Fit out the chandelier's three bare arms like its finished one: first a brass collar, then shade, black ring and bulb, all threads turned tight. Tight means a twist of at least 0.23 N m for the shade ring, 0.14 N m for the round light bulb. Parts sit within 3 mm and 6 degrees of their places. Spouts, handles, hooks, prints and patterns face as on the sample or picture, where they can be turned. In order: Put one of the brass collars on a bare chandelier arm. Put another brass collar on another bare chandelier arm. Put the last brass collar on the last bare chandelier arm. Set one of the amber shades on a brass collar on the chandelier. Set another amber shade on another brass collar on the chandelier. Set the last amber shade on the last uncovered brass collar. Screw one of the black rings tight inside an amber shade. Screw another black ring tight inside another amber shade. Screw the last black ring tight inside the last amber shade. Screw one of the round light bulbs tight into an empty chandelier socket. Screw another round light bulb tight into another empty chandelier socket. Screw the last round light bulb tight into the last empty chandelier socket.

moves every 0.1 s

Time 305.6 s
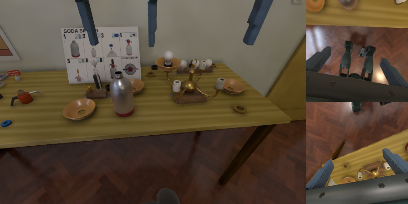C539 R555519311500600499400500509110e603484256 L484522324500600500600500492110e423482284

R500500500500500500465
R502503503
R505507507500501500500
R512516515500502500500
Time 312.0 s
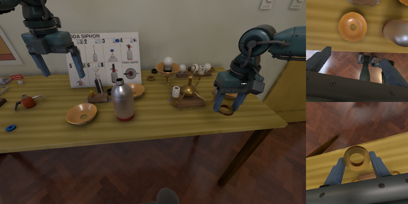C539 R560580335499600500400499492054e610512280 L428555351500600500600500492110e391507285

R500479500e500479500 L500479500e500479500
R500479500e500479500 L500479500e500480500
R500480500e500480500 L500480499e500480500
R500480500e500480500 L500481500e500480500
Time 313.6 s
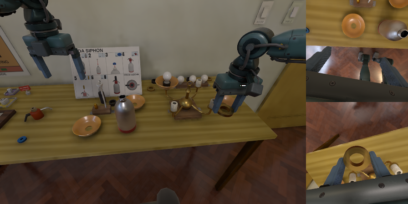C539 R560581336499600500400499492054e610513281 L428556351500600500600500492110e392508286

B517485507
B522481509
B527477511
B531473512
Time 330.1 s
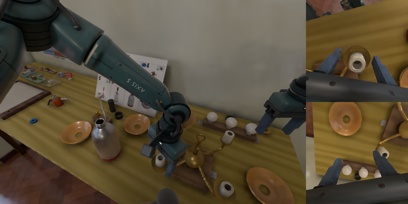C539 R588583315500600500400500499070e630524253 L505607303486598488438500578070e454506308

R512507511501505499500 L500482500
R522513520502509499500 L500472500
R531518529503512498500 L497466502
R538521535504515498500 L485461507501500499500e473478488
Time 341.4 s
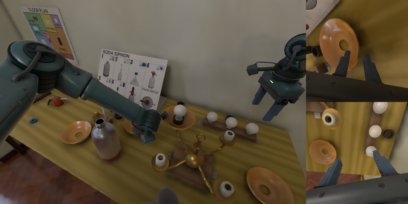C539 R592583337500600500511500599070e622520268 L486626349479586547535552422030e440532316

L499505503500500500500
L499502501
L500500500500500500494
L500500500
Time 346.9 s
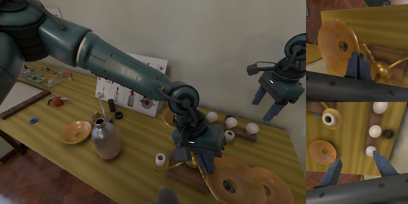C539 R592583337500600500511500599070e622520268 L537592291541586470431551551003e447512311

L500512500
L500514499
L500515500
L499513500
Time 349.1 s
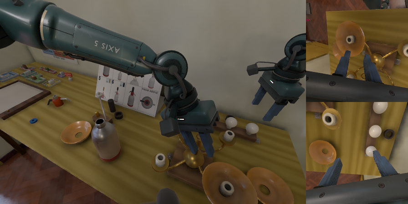C539 R592583337500600500511500599070e622520268 L529573295542586472429550550030e436506308

L458461518500496501500e453486483
L449477522500495500500
L443490523500494501500
L441501524500493501500
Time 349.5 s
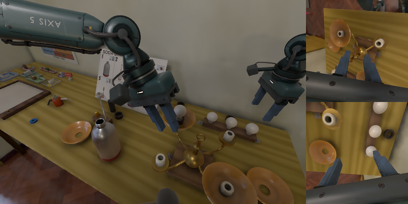C539 R592583337500600500511500599070e622520268 L507565304544587476425550544030e414504300

L441507525500494501500
L441510525500494501500
L440510525500494501500e459517475
L440510525500494501500
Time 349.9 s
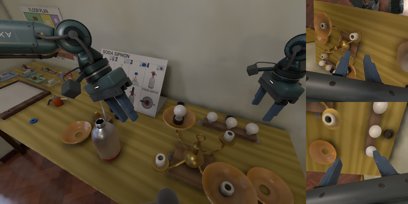C539 R592583337500600500511500599070e622520268 L485567313545587479422550538030e394512290

L441509525500493501500
L441510525499493501500
L440510525500494501500
L440510525500494501500e481515479
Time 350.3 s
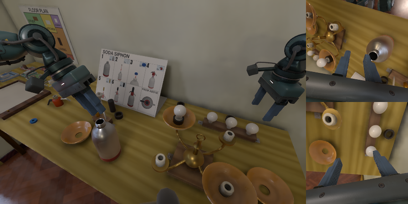C539 R592583337500600500511500599070e622520268 L457571325548587484419550529030e381520280

L440510525500493501500e485512481
L441510525500493501500
L441510525500494500500
L441510525500494500500
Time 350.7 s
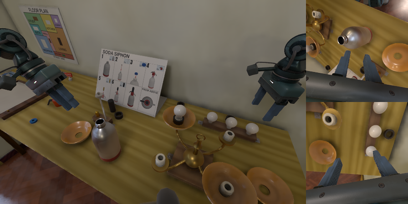C539 R592583337500600501511500599070e622520268 L435574334549586488417551522030e376526273

L441511525500494501500
L442516524499494501500
L444522523500494500500
L450532521500494500500
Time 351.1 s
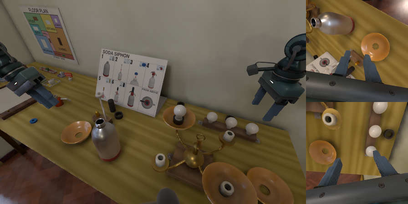C539 R592583337500600501511499599070e622520268 L408582345551586492416552514030e375530274

L456542519500495501500
L467552515500497501500
L476558510500498501500
L486559506
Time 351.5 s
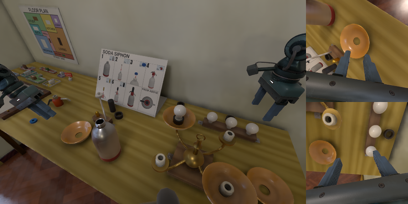C539 R592583337500600501511499599070e622520268 L395604350551586494415552509030e379537281

L494555503
L499542501
L501526500
L501512500
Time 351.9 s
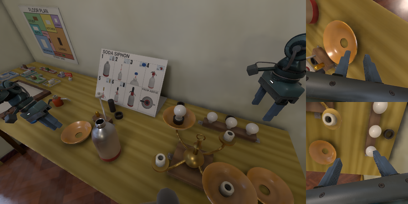C539 R592583337500600501511499599070e622520268 L395619350551586494415552509030e382544285

hold
hold
hold
L504502501500499500500
L508505502
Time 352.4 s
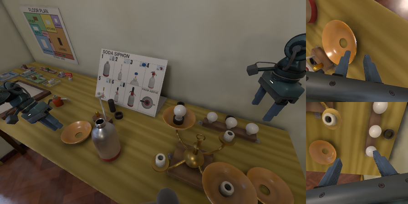C539 R592583337500600500511500599070e622520268 L396620351551586495415551509030e382545285

L511510502
L512513501
L510513500
L507510500500500500494
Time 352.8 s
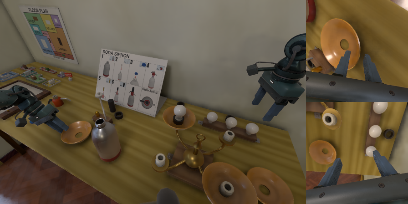C539 R592583337500600500511500599070e622520268 L400625351551586495415551509030e383546287

L503506500
L501502500500500500494
hold
L500500500500500500494
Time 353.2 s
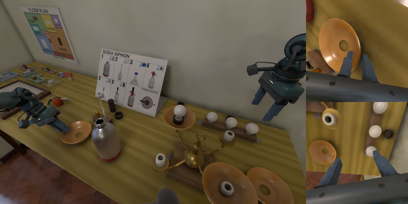C539 R592583337500600500511500599070e622520268 L401626351551586495415551509020e383547287

hold
L500500500500500500495
hold
L500499500500500500497
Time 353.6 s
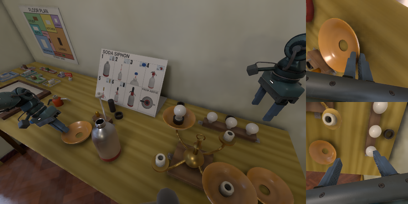C539 R592583337500600500511500599070e622520268 L401626351551586495415551509007e383547287

hold
hold
hold
L500494500500500500497
L500484500500500500504e497488497
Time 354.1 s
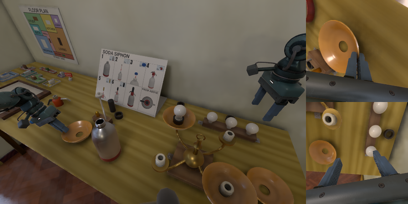C539 R592583337500600500511500599070e622520268 L401625351551586495415551509004e383546287

L500466501
L500452501
L501443500
L502440500
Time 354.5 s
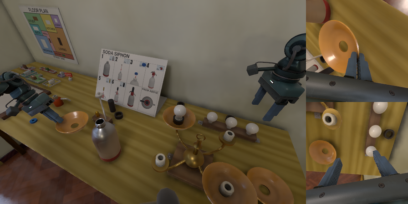C539 R592583337500600500511500599070e622520268 L401607351551586495414551509004e380538282

L505439499
L509440496500501500500
L518443492500503500500e497480490
L527448488500504500500
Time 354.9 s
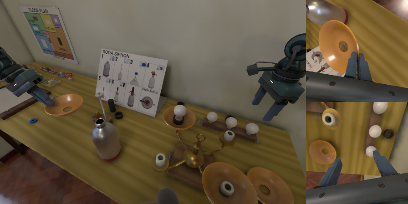C539 R592583337500600500511500599070e622520268 L404585350550586495414550510004e377530277

L539459483500506500500
L547470479500508500500
L552481476500508500500
L554489475500508500500
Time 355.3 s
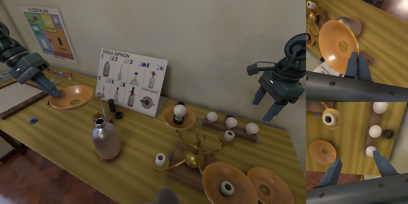C539 R592583337500600500511500599070e622520268 L423568341548587490415549519004e377526274

L555496474500509499500e503493503
L556499474500509499500e506491507
L557500474500509499500e509490511
L557500474500509499500
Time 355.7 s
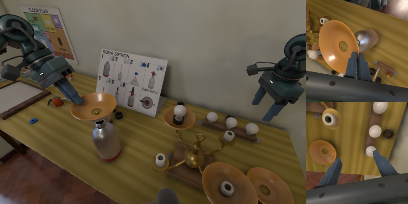C539 R592583337500600500511500599070e622520268 L447568330546587484418549530004e379523277

L557499474500509499500
L557500475500509499500
L557501475500509499500e524485524
L557504474499509499500e527485525
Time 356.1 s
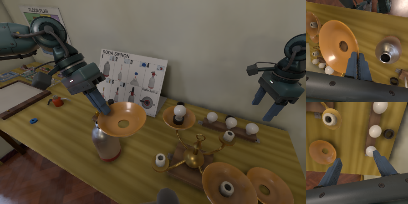C539 R592583337500600500511500599070e622520268 L470568319543588478423548541004e387517285

L556509474499508498500e531489527
L554516476499508498500e534495529
L545526480500507498500e533500527
L534534485500505498500
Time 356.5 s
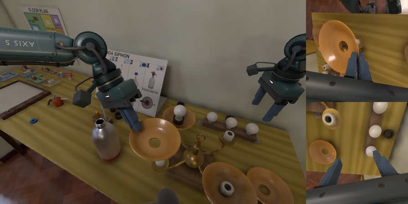C539 R592583337500600500511500599070e622520268 L492574309541587473428549549004e400514297

L520531491500503499500
L509523497
L503511500
L500504500
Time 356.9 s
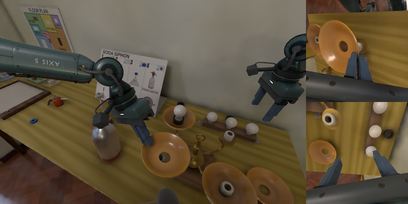C539 R592583337500600500511500599070e622520268 L497584306540587472430549551004e405517302

hold
hold
L497504506499500498500
L494509511500500497500
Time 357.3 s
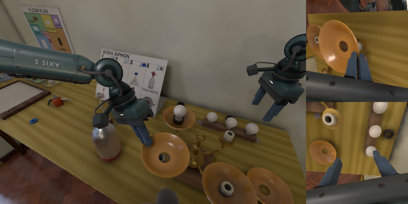C539 R592583337500600501511499599070e622520268 L496585307541587472430550551004e404518302

L493514511500500497500
L495516508
L498515504
L500512502
